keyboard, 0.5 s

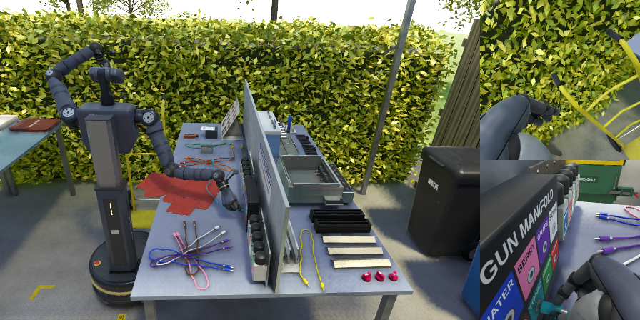R 39 1019 1418, 59 81 -1, -2 0 -100, 0, tips 13 37 124, 16 57 125, 6 45 63, -10 43 56, -22 42 51. L -904 492 2212, 0 100 0, 6 0 -100, 96, tips 15 12 123, 21 -106 124, 4 -106 125, -13 -107 122, -28 -104 102. Base. Camera 1081, 2 45 89, 100 -4 0

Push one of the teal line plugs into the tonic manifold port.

R> d6 f1 w5 e2 thumb 1 0 0
